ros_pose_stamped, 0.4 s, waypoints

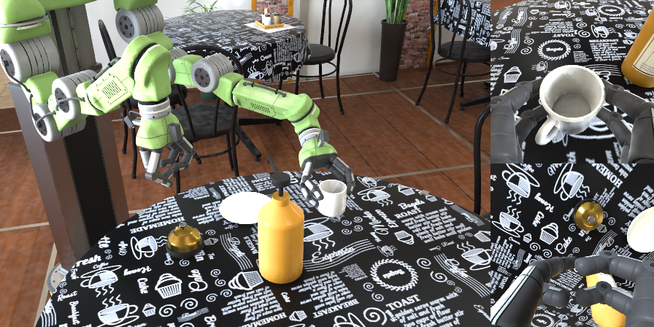R 601 -273 973, 7 0 -100, 0 100 0, 0, tips 0 0 147, 18 12 108, -18 11 108, -18 -11 109. L 832 34 842, 64 -55 -53, -65 -76 0, 55, tips 18 36 146, 18 -36 146, -18 -37 146, -18 36 146. Camera 1220 -873 1491, -50 71 -50, 83 56 -4
right_pose: {position: {x: 0.6012, y: -0.2726, z: 0.9729}, orientation: {x: 0.000, y: 0.999, z: -0.001, w: 0.034}}
right_gripper: {position: 0.0000}
right_thumb: {thumb_x: -0.0001, thumb_y: 0.0003, thumb_z: 0.1465}
right_index: {index_x: 0.0184, index_y: 0.0116, index_z: 0.1081}
right_middle: {middle_x: -0.0184, middle_y: 0.0111, middle_z: 0.1085}
right_ring: {ring_x: -0.0184, ring_y: -0.0110, ring_z: 0.1086}
left_pose: {position: {x: 0.8325, y: 0.0336, z: 0.8415}, orientation: {x: 0.821, y: -0.304, z: 0.453, w: 0.169}}
left_gripper: {position: 0.0553}
left_thumb: {thumb_x: 0.0185, thumb_y: 0.0357, thumb_z: 0.1463}
left_index: {index_x: 0.0184, index_y: -0.0356, index_z: 0.1462}
left_middle: {middle_x: -0.0184, middle_y: -0.0365, middle_z: 0.1462}
left_ring: {ring_x: -0.0184, ring_y: 0.0364, ring_z: 0.1464}

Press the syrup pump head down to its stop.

right_pose: {position: {x: 0.7105, y: -0.2236, z: 1.0368}, orientation: {x: 0.000, y: 0.987, z: -0.003, w: 0.162}}
right_thumb: {thumb_x: -0.0002, thumb_y: 0.0004, thumb_z: 0.1465}
right_index: {index_x: 0.0184, index_y: 0.0121, index_z: 0.1086}
right_middle: {middle_x: -0.0184, middle_y: 0.0112, middle_z: 0.1085}
right_ring: {ring_x: -0.0184, ring_y: -0.0111, ring_z: 0.1085}
left_pose: {position: {x: 0.7378, y: -0.0578, z: 0.8954}, orientation: {x: 0.800, y: -0.355, z: 0.441, w: 0.198}}
left_gripper: {position: 0.0408}
left_thumb: {thumb_x: 0.0184, thumb_y: 0.0183, thumb_z: 0.1424}
left_index: {index_x: 0.0184, index_y: -0.0104, index_z: 0.1397}
left_middle: {middle_x: -0.0184, middle_y: -0.0106, middle_z: 0.1397}
left_ring: {ring_x: -0.0184, ring_y: 0.0105, ring_z: 0.1398}
